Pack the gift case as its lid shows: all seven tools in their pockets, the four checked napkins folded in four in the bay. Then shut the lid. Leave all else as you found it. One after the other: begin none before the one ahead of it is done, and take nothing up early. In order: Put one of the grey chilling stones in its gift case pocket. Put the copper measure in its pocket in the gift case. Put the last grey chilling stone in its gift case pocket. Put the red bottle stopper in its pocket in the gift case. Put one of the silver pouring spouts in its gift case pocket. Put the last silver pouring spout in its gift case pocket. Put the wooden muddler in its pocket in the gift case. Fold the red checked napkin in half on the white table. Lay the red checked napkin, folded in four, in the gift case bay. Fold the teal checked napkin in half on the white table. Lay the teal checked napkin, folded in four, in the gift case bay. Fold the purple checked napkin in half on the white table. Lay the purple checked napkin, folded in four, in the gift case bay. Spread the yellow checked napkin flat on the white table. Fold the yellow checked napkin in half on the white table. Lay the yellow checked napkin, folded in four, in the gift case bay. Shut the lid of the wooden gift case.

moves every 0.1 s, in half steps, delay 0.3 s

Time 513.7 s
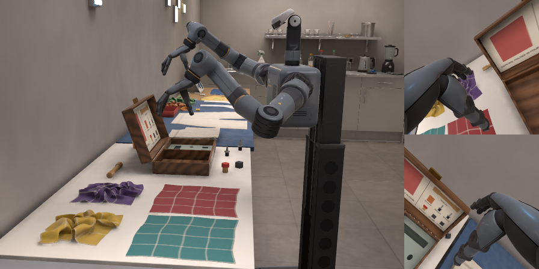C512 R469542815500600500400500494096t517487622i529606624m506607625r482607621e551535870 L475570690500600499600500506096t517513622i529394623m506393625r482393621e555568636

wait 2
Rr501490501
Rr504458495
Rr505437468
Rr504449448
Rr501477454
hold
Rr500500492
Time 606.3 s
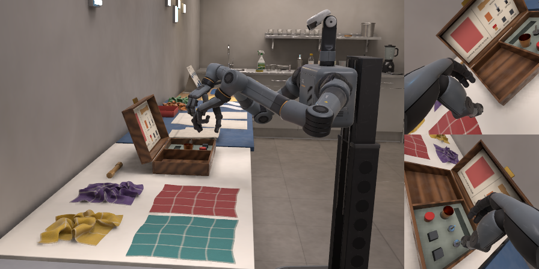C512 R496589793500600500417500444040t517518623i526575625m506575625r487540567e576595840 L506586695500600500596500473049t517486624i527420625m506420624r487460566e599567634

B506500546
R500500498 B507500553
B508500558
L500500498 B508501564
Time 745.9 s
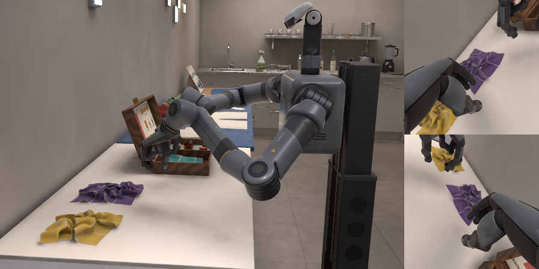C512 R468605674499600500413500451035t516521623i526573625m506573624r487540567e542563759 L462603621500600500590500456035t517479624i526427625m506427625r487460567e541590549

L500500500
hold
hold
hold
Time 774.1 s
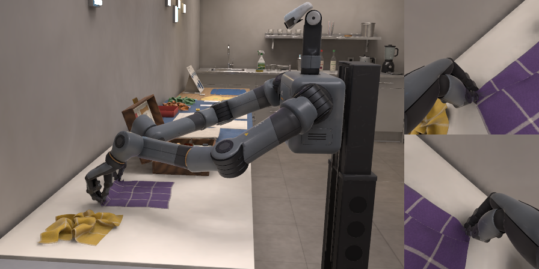C512 R420631680500600500400500505000t515539624i524548624m506548624r486543556e521576726 L416630618500600500599500485000t517461624i524448625m506452623r486457556e520582570

Rt503509496i500501499m500503499r500499505 Lt501490495i500501498m500495499r500502504
Rt502491499i501514501m500516500r500498508 Lt500508499i501488500m500483502r500501507
Rt501485500i502517501m500520501r500500507 Lt500515500i501484500m500482502r500502509
Rt501482501i502518500m500518502r500499506 Lt500518501i502484499m500483502
Rt500490501i501510500m500508501 Lt500510501i501492500m500492501
Rt500497500 Lt500503500i500498500m500497500
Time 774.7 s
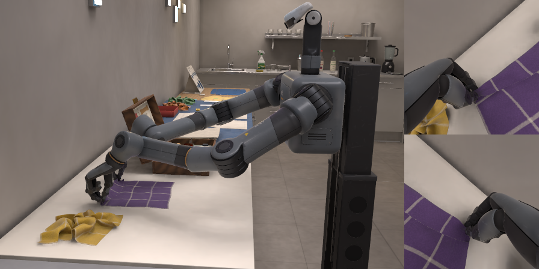C512 R420631680500600500400500506003t517537622i524556625m506558623r487541562e521576726 L416630618500600500599500485004t517463622i525442625m506442623r487458561e520582570

Rm500499500
Lm500501500
hold
hold
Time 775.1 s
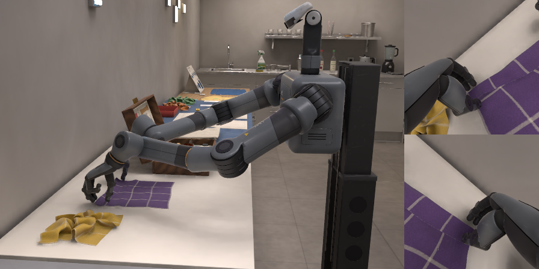C512 R420631680500600500400500506029t517524623i526570625m506569625r487540566e521576726 L416630618500600500599500485029t517476623i526431625m506431625r487460566e520582570

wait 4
R500486498t500499501m500501500 L500486502t500501500i500499500m500499500
R502472500t500497501i500502500m500503500 L500472502t500503500i500497500m500497500e495484490
R506460501t500498500 L508458499500498500500
R514456501 L520454498
R532464501e509488531 L536464499500496500500
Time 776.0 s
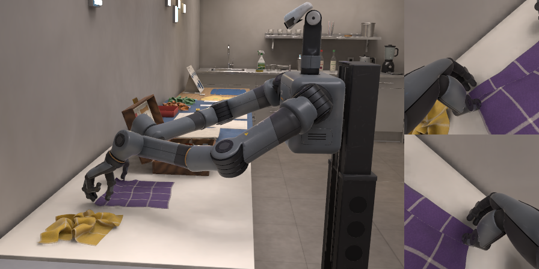C512 R420629680500600500400500506029t517523624i526570625m506570625r487540566e521575726 L416628618500600500599500485029t517476623i526430625m506431625r487460566e520582570

R547478504 L550480499500494500500
R555492505 L558492498500494500500
R553496505 L558498498500494498500
R549506503 L554506499500494498500
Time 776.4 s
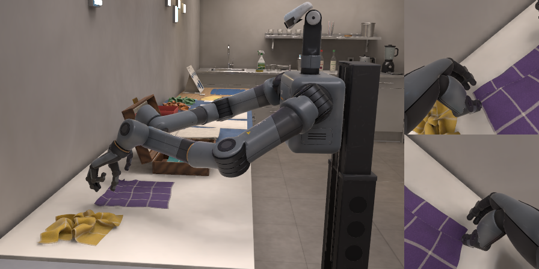C512 R425621680500600500400500506033t517522624i526572625m506572625r487540566e522573731 L422620618500600500599500488034t517479623i526428625m506428625r487460566e521580565

R542512502 L546510500500494498500
R532512503 L536512501
R522508504 L526510499500498500500
R512504501 L512504501500498500500
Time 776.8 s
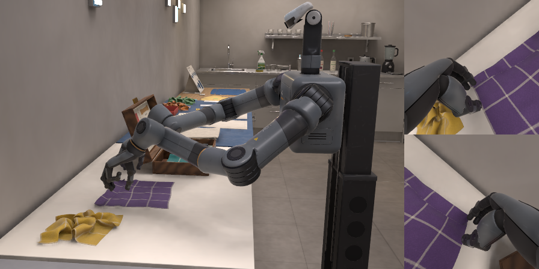C512 R435621681500600500400500505033t517522624i526572625m506572625r487540566e528574739 L434620618500600500600500493034t517479623i526428625m506428625r487460566e527584558

L504502500
hold
hold
R500514500500502500500 L500514502
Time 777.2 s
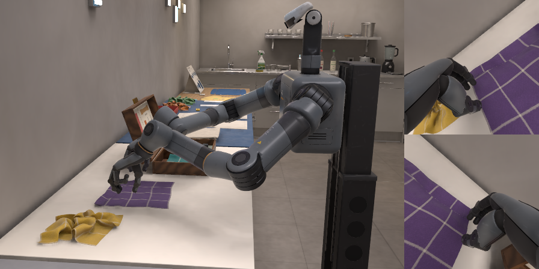C512 R440622681500600500400500505033t517522624i526572625m506572625r487540566e531576742 L438621618500600500600500495034t517479623i526428625m506428625r487460566e531586556

R502530502500504500500 L500530504500502500500
R502538500500504500500e502510496 L502538504
R500536500500504500500 L502536502500502500500
R500534500 L500536502500502500500
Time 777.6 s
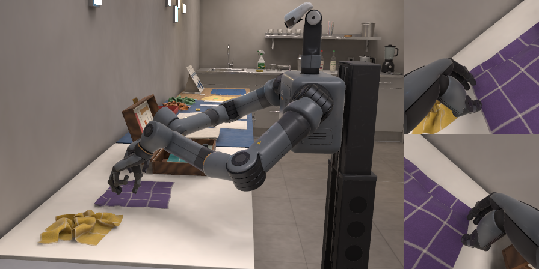C512 R440625681500600500400500506033t517522624i526572625m506572625r487540566e531576741 L438624618500600500600500494034t517479623i526428625m506428625r487460566e531587556

R502534500 L500532500
R502522500 L500520500
hold
Ri500501500 L502506500
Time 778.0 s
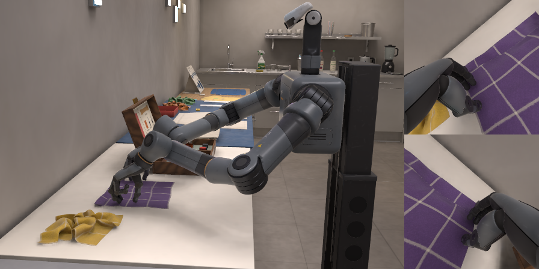C512 R440632681500600500400500509033t517522624i526572625m506572625r487540566e531579740 L438631619500600500600500493034t517479623i526428625m506428625r487460566e532589557

Rt500499500
Rt500502500i500496500m500497500 Lt500497500i500503500m500502500
Rt500504500i499494500m500495500 Lt500495500i499505500m500505500
Ri499494500m500495500 Li499505500
Rt500504500i499494499m500495500 Lt500496500i499506500m500504500
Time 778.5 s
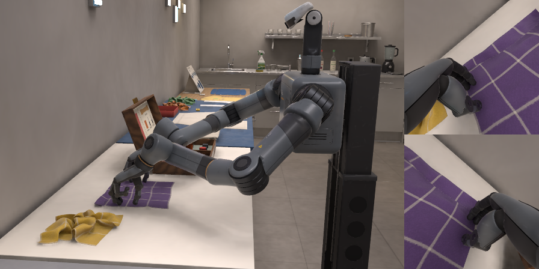C512 R440633681500600500400500509033t517522623i526572625m506572625r487540566e531580740 L438632619499600500600501493034t517479623i526428625m506428624r487460566e533590558

Rt500504500i499494500m500495500 Lt500496500i499506500m500504500
Ri499494500m500495500 Li499506500m500504500
Rt500504500i500495500m500495500 Lt500497500i499506499m500504500
Rt500504500i499494500m500495500 Lt500497500i499506499m500504500
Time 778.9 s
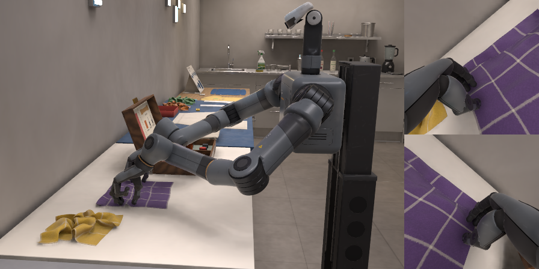C512 R440633681500600500400500509023t517526623i525564625m506566625r487540566e531580740 L438632619499600500600501493023t517474623i525434625m506434624r487460566e533590558

Rt500504500i499494500m500495500 Lt500496500i500505500m500504500
Rt500505500i499494500m500495500 Lt500496500i500504500m500504500
Rt500505500i499493499m500495500 Lt500495500i500504500m500504500
Rt500505500i499493499m500495500 Lt500495500i500505500m500504500
